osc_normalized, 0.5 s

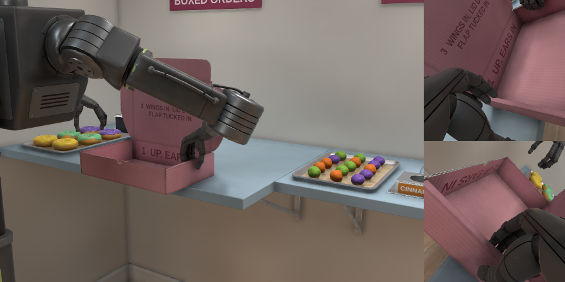R 467 -158 906, 0 5 -100, -7 100 5, 22, tips 12 22 105, 17 57 106, 3 57 106, -11 57 102, -23 58 91. L 429 207 980, 2 -2 -100, -74 67 -3, 60, tips 13 -4 105, 18 -76 105, 4 -76 106, -10 -76 102, -23 -77 91. Base. Camera -575 -911 1262, 81 54 -22, 55 -83 0

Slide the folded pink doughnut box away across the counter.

[-0.012, -0.007, 0.003, 0.000, 0.000, 0.000, 0.45, 0.000, 0.000, 0.000, 0.000, 0.000, 0.000, 0.000, 0.000, 0.000, 0.000, 0.000, 0.000, 0.000, 0.000, 0.000, 0.000, 0.000, 0.000, 0.000, 0.000, 0.000, -0.47, 0.000, 0.000, 0.000, 0.000, 0.000, 0.000, 0.000, 0.000, 0.000, 0.000, 0.000, 0.000, 0.000, 0.000, 0.000, 0.000, 0.000, 0.000]
